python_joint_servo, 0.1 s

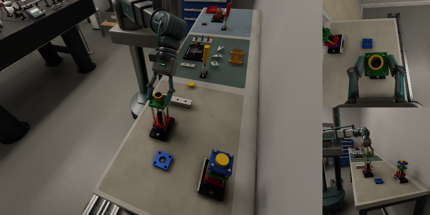R joints -44 97 88 90 -32 -66 -131, 663 441 179, 69 0 -72, 0 -100 0, 55. Torso joints 653. Camera 1010 624 572, -59 -30 -75, -37 93 -8
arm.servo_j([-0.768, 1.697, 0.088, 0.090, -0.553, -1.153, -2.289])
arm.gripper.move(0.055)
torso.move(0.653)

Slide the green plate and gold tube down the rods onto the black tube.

arm.servo_j([-0.768, 1.686, 0.088, 0.090, -0.555, -1.144, -2.283])
arm.gripper.move(0.046)
